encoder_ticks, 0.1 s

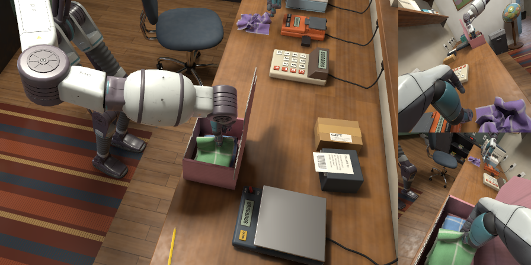R joints 94 50 -85 79 106 -68 -67, 738 -291 835, -4 -16 -99, -1 99 -16, 0, tips 13 46 153, 26 60 153, 9 56 79. L joints 107 74 -109 82 143 -50 -81, 662 499 866, 1 -16 -99, -48 87 -14, 30, tips 21 -23 153, 22 -93 154, 9 -54 93. Torso joints 476. Base. Camera 1005 -1024 1743, -28 60 -75, 91 42 0
3112,2615,1087,2952,3253,1277,1280,0,13,46,153,26,60,153,9,56,79,3269,2893,808,2983,3677,1477,1126,30,21,-23,153,22,-93,154,9,-54,93,476,0,0,2048

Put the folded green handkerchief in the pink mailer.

3087,2613,1104,2942,3281,1294,1252,0,23,65,148,29,44,147,9,56,79,3269,2893,808,2984,3677,1477,1126,30,21,-23,153,21,-93,154,9,-54,93,476,0,0,2048
